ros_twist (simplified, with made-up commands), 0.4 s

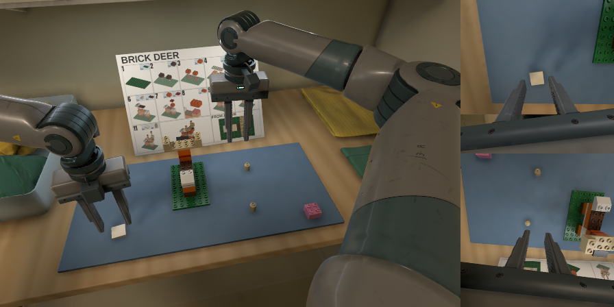R 656 -254 137, 0 1 -100, -3 100 1, 32. L 480 47 54, 0 0 -100, 24 -97 0, 47. Camera 94 -183 585, 74 -7 -67, -10 -100 -1

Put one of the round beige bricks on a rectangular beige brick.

right_twist: {linear: {x: 0.003, y: -0.046, z: -0.149}, angular: {x: 0.00, y: -0.01, z: -0.04}}
right_gripper: {position: 0.032}
left_twist: {linear: {x: 0.000, y: 0.000, z: 0.000}, angular: {x: 0.00, y: 0.00, z: 0.00}}
left_gripper: {position: 0.047}
